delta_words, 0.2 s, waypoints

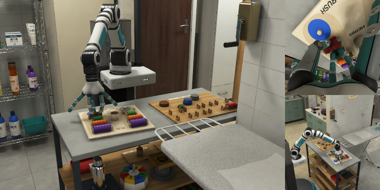R -227 553 1289, 5 99 -13, 35 -14 -93, 33, tips 0 -23 152, 112 -37 130, 14 21 150, -14 21 150, -112 -37 129. Base. Camera 598, 0 34 94, 100 0 0

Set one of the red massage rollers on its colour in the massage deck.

R right 10 up 31 open 9t500494497i500499500m503503498r497503498l501500501 B499500500
